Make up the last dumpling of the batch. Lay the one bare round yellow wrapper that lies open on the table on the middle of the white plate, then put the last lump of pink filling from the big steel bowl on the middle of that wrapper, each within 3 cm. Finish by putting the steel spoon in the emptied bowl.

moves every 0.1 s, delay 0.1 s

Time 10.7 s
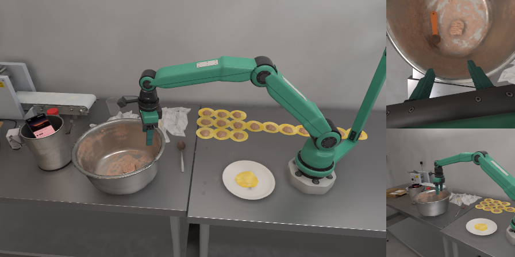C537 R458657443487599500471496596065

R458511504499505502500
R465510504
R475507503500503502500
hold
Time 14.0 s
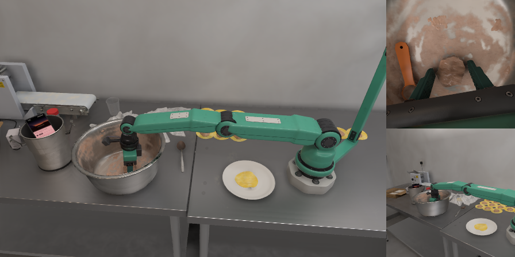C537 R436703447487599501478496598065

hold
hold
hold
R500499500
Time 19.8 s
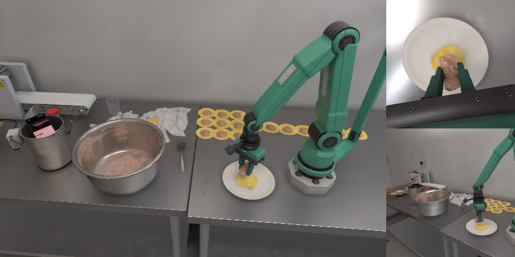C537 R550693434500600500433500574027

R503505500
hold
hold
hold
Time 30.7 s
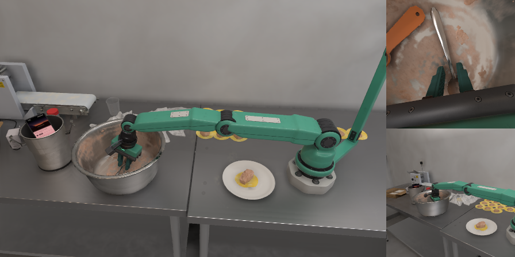C537 R430701451475597502411476539024

R510443499500500499508
R513435499500500498500
R516432499500500497509
R521430498500500495500
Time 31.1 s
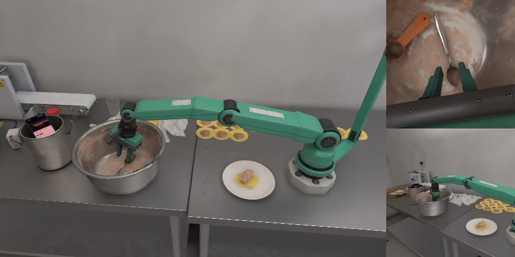C537 R432686451475597502411476539032

R526431498500500494512
R532433498499500493500
R536437498499500492507
R534446498499500492500
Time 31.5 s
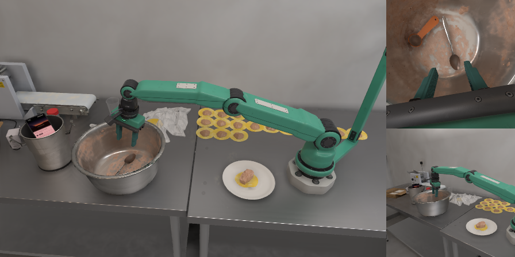C537 R439665450480598501410481539053

R530457498499500492500
R520473498
hold
hold
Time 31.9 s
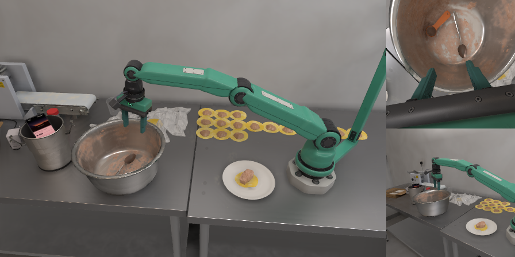C537 R448651449488599501409488539060

R502498500
R501499500500500500500
hold
hold
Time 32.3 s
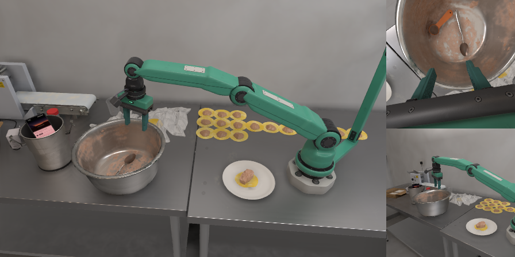C537 R450649449489599501408490539060

hold
hold
hold
hold
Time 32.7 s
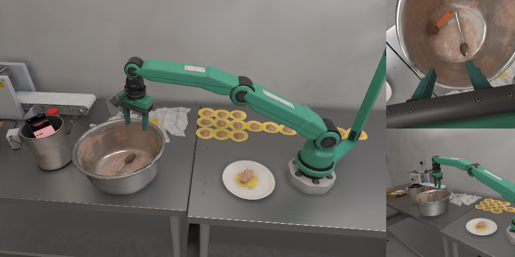C537 R450649449489599501408490539060

hold
hold
hold
hold
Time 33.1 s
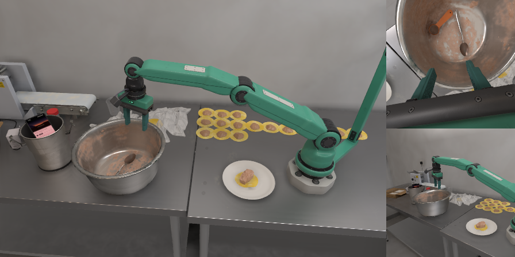C537 R450649449489599501408490539060

done
